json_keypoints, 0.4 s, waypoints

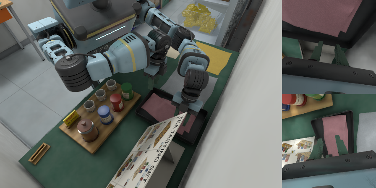R 475 -3 167, 4 -14 -99, -27 95 -15, 35. L 654 -10 80, 11 -36 -93, 96 27 1, 34. Base. Camera 833 -352 729, -49 38 -78, 65 76 -4
{"right": {"points": [470.5, 14.2, 285.8, 482.2, -29.3, 171.2, 467.4, 23.3, 163.0]}, "left": {"points": [640.7, 33.0, 191.2, 680.3, -2.7, 80.3, 627.9, -17.3, 79.7]}, "base": [0.0, 0.0, 0.000]}

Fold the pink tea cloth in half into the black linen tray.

{"right": {"points": [470.5, 14.3, 285.7, 482.2, -29.2, 171.1, 467.4, 23.4, 163.0]}, "left": {"points": [640.6, 26.4, 131.6, 678.9, -9.3, 20.2, 626.5, -23.9, 20.2]}, "base": [0.3, -0.1, 0.000]}
